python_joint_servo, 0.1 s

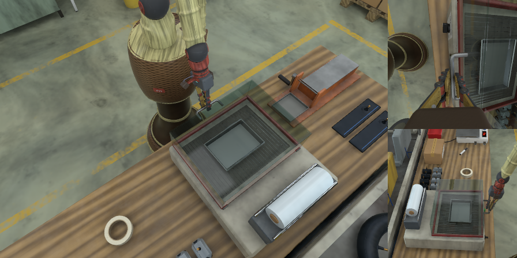R joints -40 -1 39 123 12 5 -107, 339 271 187, 17 16 -97, 69 69 23, 11. Torso joints 344. Camera 984 345 1084, -50 -11 -86, -15 99 -4
arm.servo_j([-0.705, -0.009, 0.674, 2.153, 0.211, 0.085, -1.859])
arm.gripper.move(0.011)
torso.move(0.344)

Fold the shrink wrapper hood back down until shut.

arm.servo_j([-0.703, 0.015, 0.663, 2.162, 0.175, 0.084, -1.828])
arm.gripper.move(0.000)
